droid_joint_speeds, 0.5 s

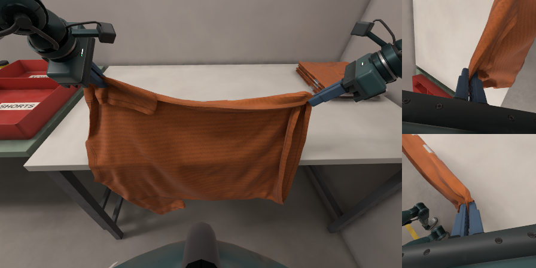R joints 118 72 -109 102 -61 63 -31, 494 -283 1003, 34 52 -79, 84 -55 0, 4. L joints 101 57 -79 113 -105 86 -36, 518 244 1040, 57 -1 -82, -82 0 -57, 4. Torso joints 309. Base. Head 0 43. Camera 112 0 1242, 73 0 -68, 0 -100 0

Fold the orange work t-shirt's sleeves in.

[-0.14, -0.08, -0.03, -0.11, -0.03, -0.15, -0.03, 0.98, -0.13, -0.08, -0.07, -0.16, -0.13, -0.13, -0.06, 0.97, 0.000, 0.000, 0.000, 0.000, 0.00, 0.00]
